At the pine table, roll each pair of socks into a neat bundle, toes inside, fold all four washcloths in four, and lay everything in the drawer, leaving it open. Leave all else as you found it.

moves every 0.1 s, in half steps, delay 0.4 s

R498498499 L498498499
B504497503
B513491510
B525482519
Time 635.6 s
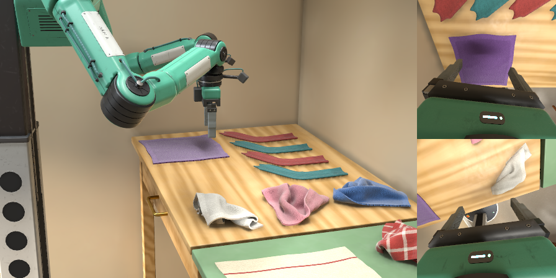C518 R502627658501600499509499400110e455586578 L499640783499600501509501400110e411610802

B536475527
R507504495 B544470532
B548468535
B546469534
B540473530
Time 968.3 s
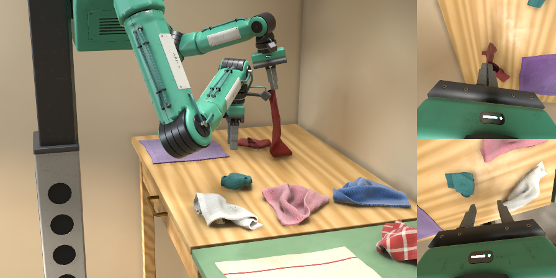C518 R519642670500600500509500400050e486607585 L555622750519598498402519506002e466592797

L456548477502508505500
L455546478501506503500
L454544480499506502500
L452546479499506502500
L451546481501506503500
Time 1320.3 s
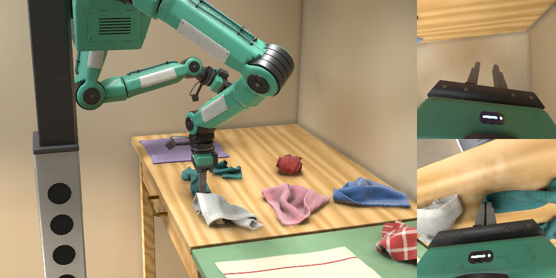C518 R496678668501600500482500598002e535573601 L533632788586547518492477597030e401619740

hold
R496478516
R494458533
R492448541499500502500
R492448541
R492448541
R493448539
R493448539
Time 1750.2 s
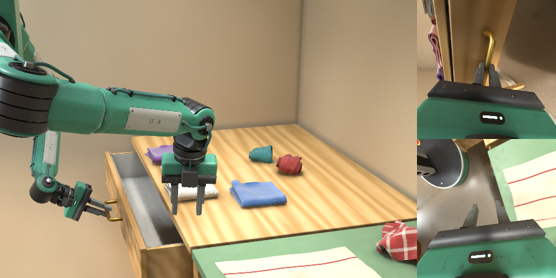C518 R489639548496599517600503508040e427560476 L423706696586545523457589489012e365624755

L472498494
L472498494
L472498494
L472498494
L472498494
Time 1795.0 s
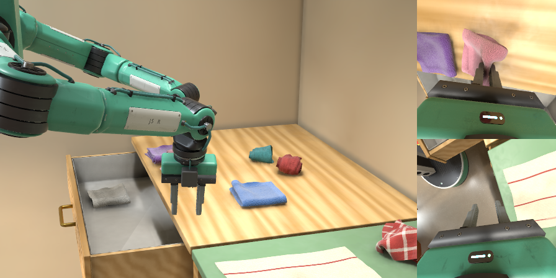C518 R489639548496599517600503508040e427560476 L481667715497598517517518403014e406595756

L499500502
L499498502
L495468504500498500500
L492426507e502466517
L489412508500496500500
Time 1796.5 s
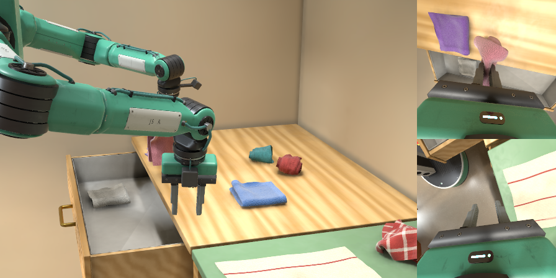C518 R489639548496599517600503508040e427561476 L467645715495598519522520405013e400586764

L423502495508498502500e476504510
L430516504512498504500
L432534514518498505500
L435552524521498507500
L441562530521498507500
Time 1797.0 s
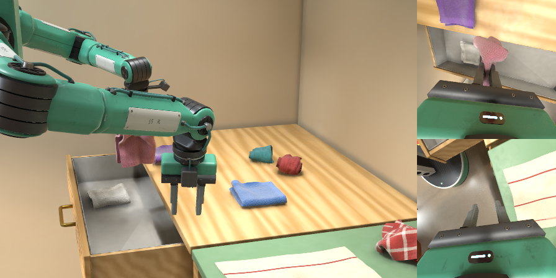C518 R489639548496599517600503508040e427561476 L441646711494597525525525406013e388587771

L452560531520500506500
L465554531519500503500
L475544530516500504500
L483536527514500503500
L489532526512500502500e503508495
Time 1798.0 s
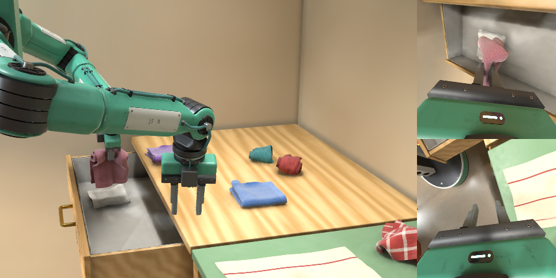C518 R489639548496599517600503508040e427561476 L421670724486584552522554419013e381595770

L495512513
L497502505504500500500
hold
L497498501
hold
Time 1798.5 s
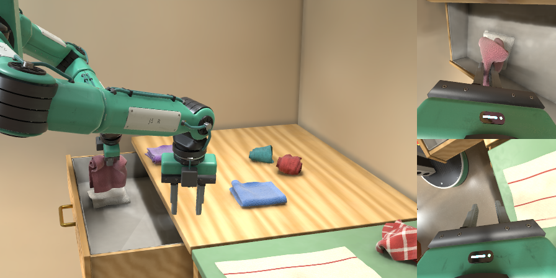C518 R489639548496599517600503508040e427561476 L419676729484579559521561423013e381597769

L497500501502500501500
hold
hold
hold
hold
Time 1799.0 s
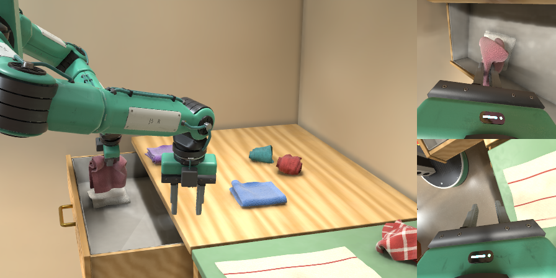C518 R489639548496599517600503508040e427561476 L419675729484579559521561424013e381597769

hold
hold
hold
hold
hold
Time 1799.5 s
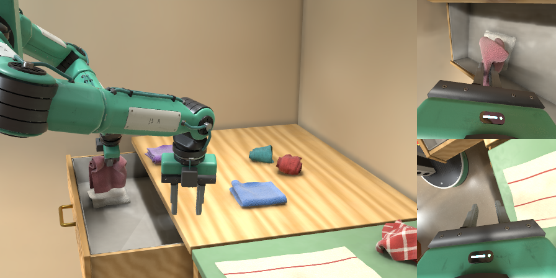C518 R489639548496599517600503508040e427561476 L419676729484579559521562424013e381597769

hold
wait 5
L499508497
L500520496
L500526491503500499500
L501526489504500500500
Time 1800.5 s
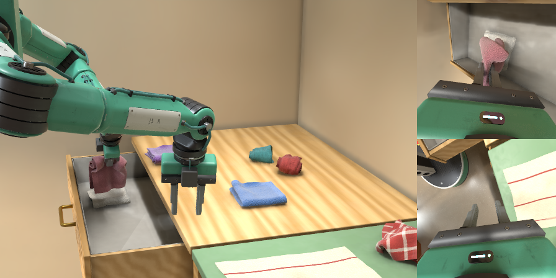C518 R489639548496599517600503508040e427561476 L419676729484579559521562424013e381597769

L501526489
L501526489
L500528487502502501500
L501530485
L503530481503500499500
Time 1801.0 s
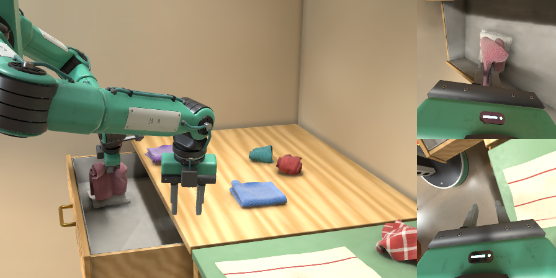C518 R489639548496599517600503508040e427561476 L419682727483578561521563425013e384602765

L504528480e522520475
L502524479502500501500
L503520477502500501500
L504514475
L505510473503500499500
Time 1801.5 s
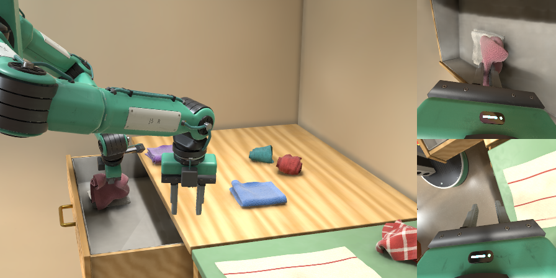C518 R489639548496599517600503508040e427561476 L421690722484577562520564426013e387608760

L505510473504500502500
L506510472
L506512472
L506514472503500499500
L506518472
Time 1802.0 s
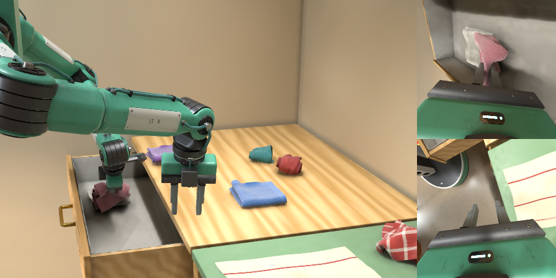C518 R489639548496599517600503508040e427561476 L422695715483576563520565427013e391613754

L505520473
L505524473502500501500
L504524475e520516467
L501514485503500499500
hold
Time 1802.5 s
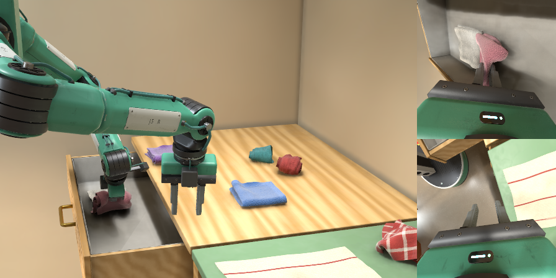C518 R489639548496599517600503508040e427561476 L424699707483575564520566428013e395618746

hold
hold
hold
L502506492502500501500
L504514484
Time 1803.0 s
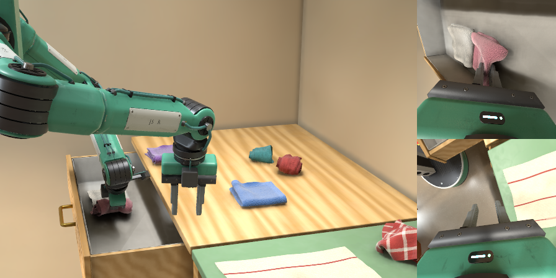C518 R489639548496599517600503508040e427561476 L425703704483574565520567428013e397620742

L503516481502500501500
L503514486
L501514489502500501500
L501512489
L500510491503500499500
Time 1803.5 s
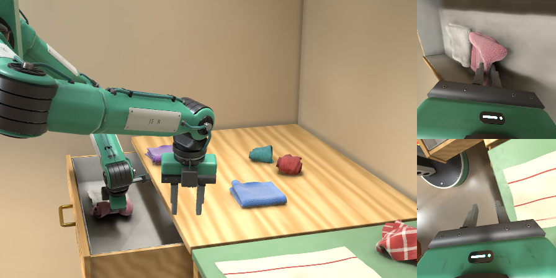C518 R489639548496599517600503508040e427561476 L426705701482574565519568429013e399622739

L501508494
L500508496
L499508497
L498504499
hold
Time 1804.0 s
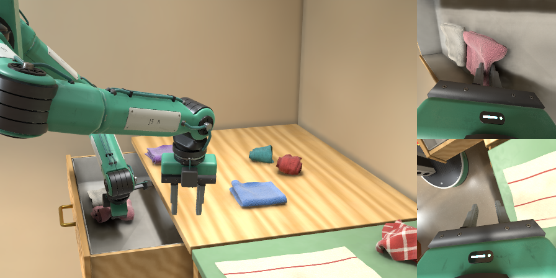C518 R489639548496599517600503508040e427561476 L427709698482573566519569430013e400624735

hold
L497498501500500500506
L499498502500500500510
L499498502500500500507
L498498504500500500507
L496496503
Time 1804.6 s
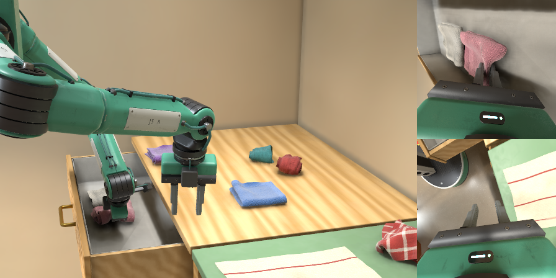C518 R489639548496599517600503508040e427561476 L427710698482573566519568430013e400625734

L497496501500500500510
hold
L500498500
L500496496498500499500
L502496488
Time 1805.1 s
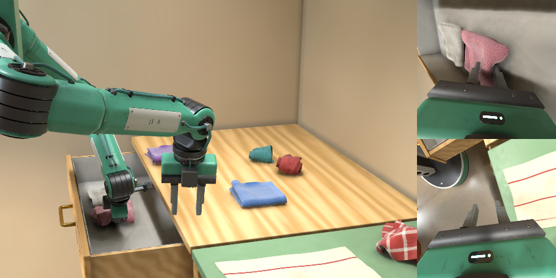C518 R489639548496599517600503508040e427561476 L427709698482573566519568430039e400625734

L504496480
L505496473498500499500
L505496469
L504494471498500499500
L504488475494500499500e512496490
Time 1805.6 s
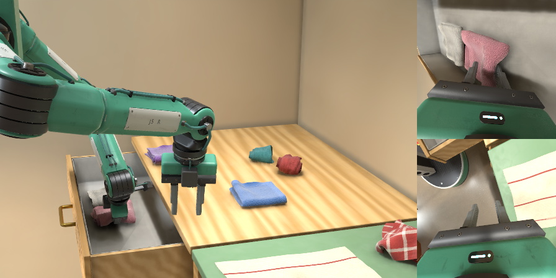C518 R489639548496599517600503508040e427561476 L428709696482574565519568429040e400625733

L505482478490500497500
L505476482488500496500
L504470484488500496500
L501468489488500496500
L501466494488500498504
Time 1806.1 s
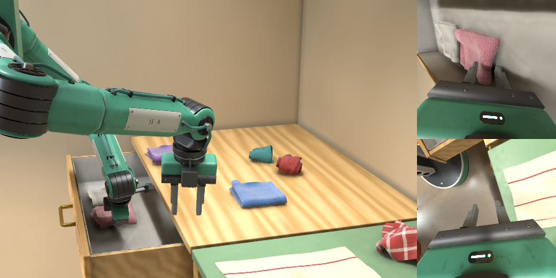C518 R489639548496599517600503508040e427561476 L430707689483575564520566427040e402626729

L501466498488500498500
L500464500486500497500
L502464501486500497500
L502462501487500495504
L504458502487500495500e498476529
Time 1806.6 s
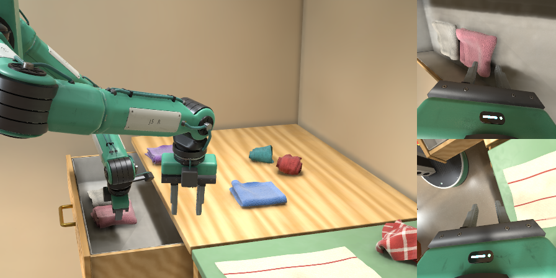C518 R489639548496599517600503508040e427561476 L431699685485583554521556420044e402622735

L505456503486500497500
L505454503486500497500
L504458505488500496500
L503472504492500498500
L500490500497500501503
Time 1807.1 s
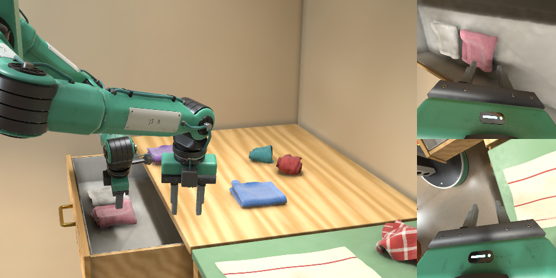C518 R489639548496599517600503508040e427561476 L432688685489590543523544413048e400617744

L498498499500500500500
L497500501
hold
hold
hold
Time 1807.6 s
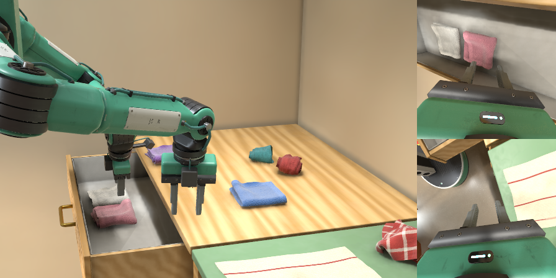C518 R489639548496599517600503508040e427561476 L433681685490593536524537410051e398614747

L500480518498500499500
L502460535496500500500
L503452545494500499500
L503456545494500499503
L508460545495500497500
L512464545495498497500
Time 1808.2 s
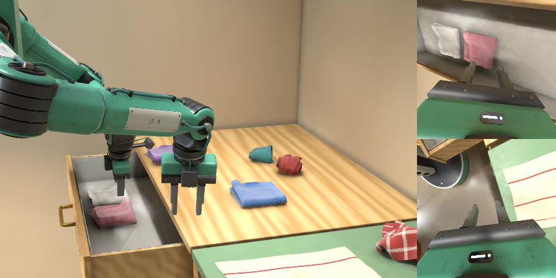C518 R489639548496599517600503508040e427561476 L433679687491593535524536410051e396612751

L514470546494498499500e484464535
L515476549494500499500
L517486550
L519492549496500498503
L526496553496500498500
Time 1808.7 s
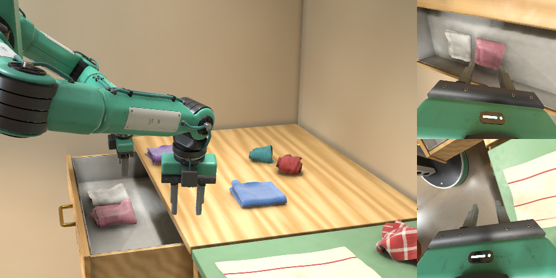C518 R489639548496599517600503508040e427561476 L436668699492595530525531408054e391603762

L532498560
L539500564498500499500
L546500567496500498500
L549500569
L548500566498500499500
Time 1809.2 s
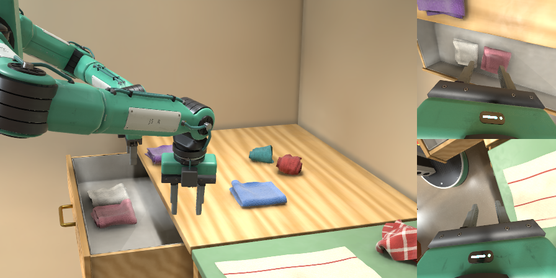C518 R489639548496599517600503508040e427561476 L442665713493596526525527407057e385596768

L549500562498500499500e510484503
L547500557498500499500
L544500550498500499500
L536502539498500499500
L530502529499500497500
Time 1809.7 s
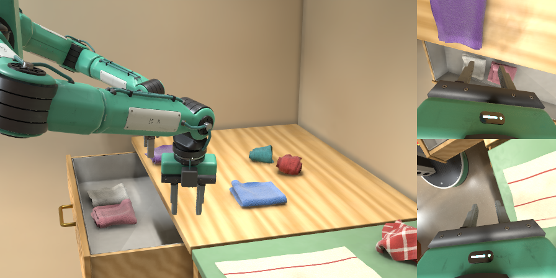C518 R489639548496599517600503508040e427561476 L453666729493597524525525407057e384593770

L524504519499500497500
L518510514
L517516511
L515522510
L511526508
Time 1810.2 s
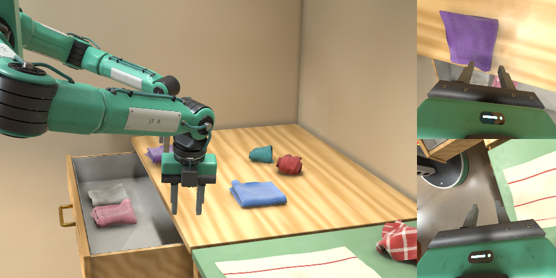C518 R489639548496599517600503508040e427561476 L465666742494597522526523406057e387591770

L508530506
L504530505
L501518503
hold
hold
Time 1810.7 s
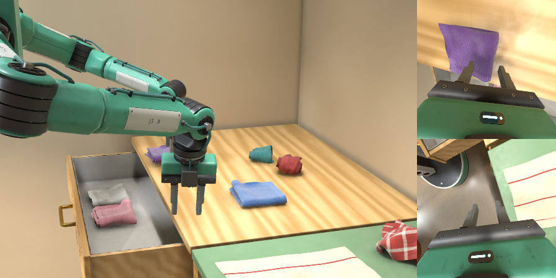C518 R489639548496599517600503508040e427561476 L469672745494597522526523406057e390594767

hold
L496504503
L497508505
L497510505
L497508505
hold
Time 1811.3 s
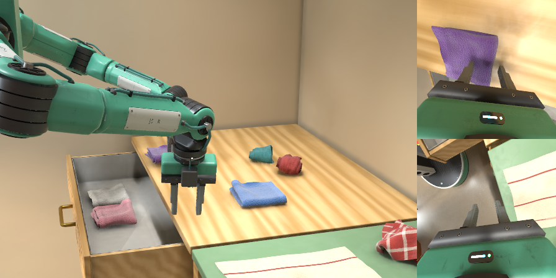C518 R489639548496599517600503508040e427561476 L470676745494597522526523406057e390595766

hold
hold
hold
L499502502
L499504502
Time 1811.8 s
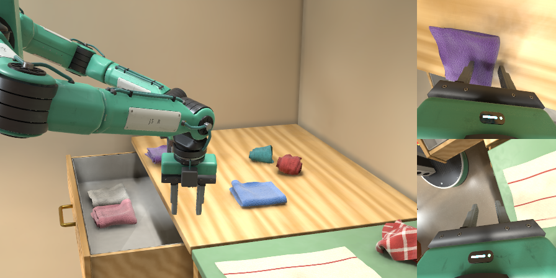C518 R489639548496599517600503508040e427561476 L470678747494597522526523406057e390596766

L497504501
L497502501
L497502501
L497502501
L497502501
L499502502
hold
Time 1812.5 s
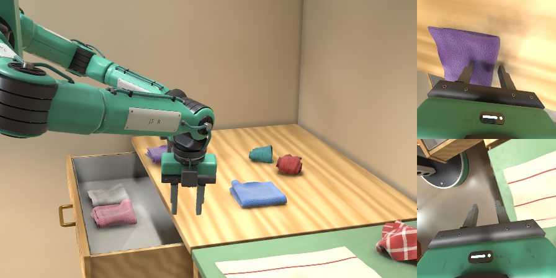C518 R489639548496599517600503508040e427561476 L470679747494597522526523406057e390596766

L498502504500500500496
L497502505
L496502507500500500494
L495502509
L496502507498500499495
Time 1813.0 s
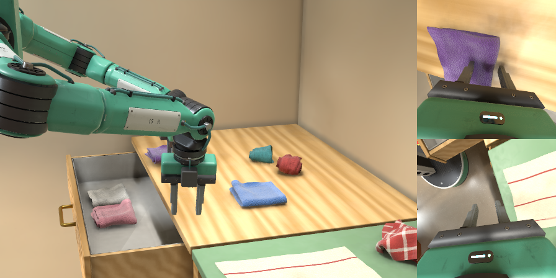C518 R489639548496599517600503508040e427561476 L470679747494597522526523406057e390596766

L496502507
L496502507500500500494
L495502509
L496502507500500500494
L495504509
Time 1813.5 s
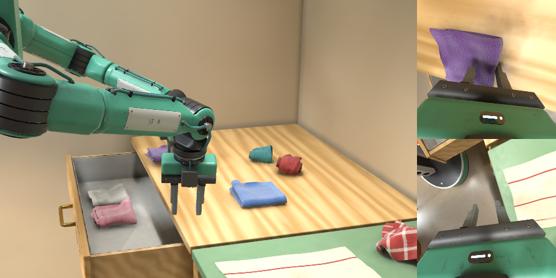C518 R489639548496599517600503508040e427561476 L469679748494597521526522406043e389596766

L494504506498500499495
L494502508
L494504508499500502494
L495504509
L496504507500500500494
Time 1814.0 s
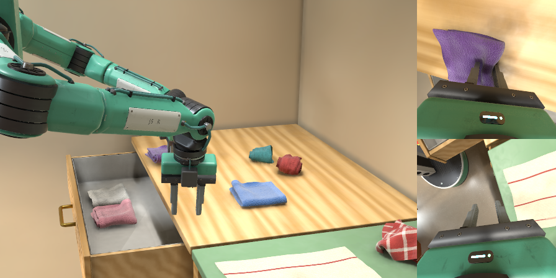C518 R489639548496599517600503508040e427561476 L469679750494597522526523406027e389596766

L495502509
L494504508498500499494
L494504506
hold
L496504503
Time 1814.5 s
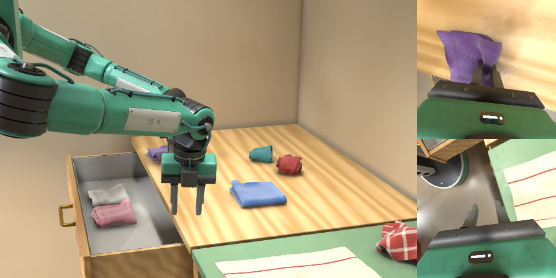C518 R489639548496599517600503508040e427561476 L469679751494597522525523406018e388596767

L496504503499498502494
hold
L496504503500500500504
hold
hold
hold
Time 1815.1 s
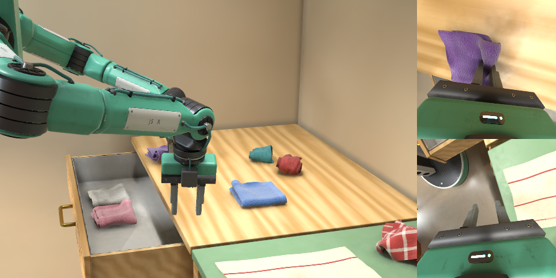C518 R489639548496599517600503508040e427561476 L469679752494598521526522406015e388595767

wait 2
L496490503
L496478503497500501500
L496470503
L496468503498500499500
L496466503498500499500
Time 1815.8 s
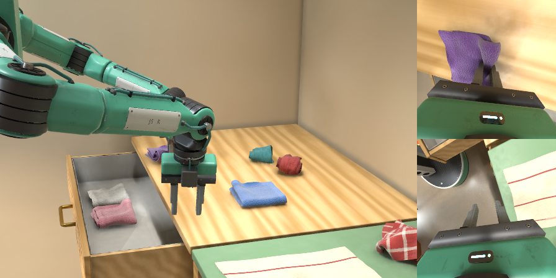C518 R489639548496599517600503508040e427561476 L469678752494598521526522406015e388595768

L498466504
L498468504497500501500
L498470504
L498468504498500499500
L496470503498500499500
